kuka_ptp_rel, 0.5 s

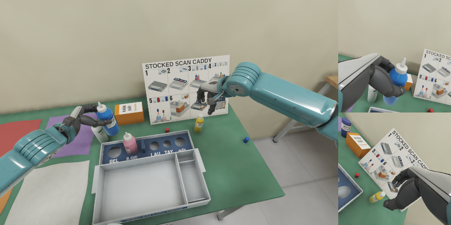R joints 65 38 -69 100 46 -66 40, 539 -143 203, 0 0 -100, 94 34 0, 54, tips 15 12 125, 22 82 125, 4 82 126. L joints 3 51 -20 122 13 -39 106, 484 235 207, 47 -69 -55, -83 -56 0, 45, tips 15 -14 124, 21 -74 125, 4 -75 126. Torso joints 412. Base. Head 0 49. Camera 115 0 646, 66 0 -75, 0 -100 0

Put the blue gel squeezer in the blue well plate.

R: PTP_REL {A1 -0.02, A2 -0.04, A3 -0.01, A4 -0.12, A5 0.01, A6 0.06, A7 -0.05}
R: GRIP(54.6)
L: PTP_REL {A1 -13.61, A2 5.14, A3 3.50, A4 1.02, A5 -1.00, A6 13.83, A7 -1.61}
L: GRIP(30.5)
